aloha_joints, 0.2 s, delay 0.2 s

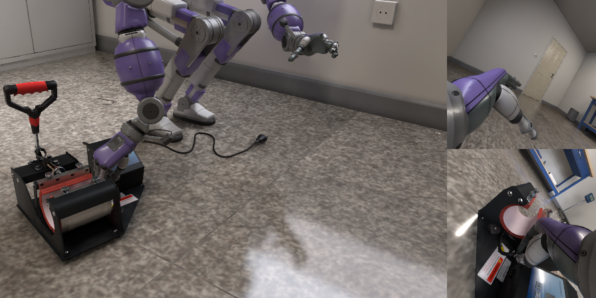R joints 49 41 -61 41 -159 52 -49, 217 -535 70, -29 -3 -96, -12 -99 6, 1, tips 11 35 124, 17 55 125, 7 45 63, -10 43 56. L joints 46 30 -47 88 22 28 62, 503 -5 366, 24 -95 -22, -90 -14 -40, 96, tips 15 12 123, 21 -106 124, 4 -106 125, -13 -107 122. Torso joints 10. Camera 988 -1159 635, -50 75 -43, 82 57 4
[0.805, 0.527, -0.819, 1.541, 0.378, 0.493, 1.088, 1.00, 0.015, 0.012, 0.123, 0.021, -0.106, 0.124, 0.004, -0.106, 0.125, -0.013, -0.107, 0.122, 0.859, 0.722, -1.071, 0.721, -2.770, 0.906, -0.860, 0.01, 0.011, 0.035, 0.124, 0.017, 0.055, 0.125, 0.007, 0.045, 0.063, -0.010, 0.043, 0.056, 0.010]

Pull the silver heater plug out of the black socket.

[0.804, 0.528, -0.819, 1.544, 0.378, 0.492, 1.087, 1.00, 0.015, 0.012, 0.123, 0.021, -0.106, 0.124, 0.004, -0.106, 0.125, -0.013, -0.107, 0.122, 0.888, 0.868, -1.228, 0.991, -2.726, 1.053, -0.700, 0.21, 0.014, 0.020, 0.124, 0.016, 0.069, 0.126, 0.007, 0.043, 0.071, -0.010, 0.040, 0.062, 0.009]
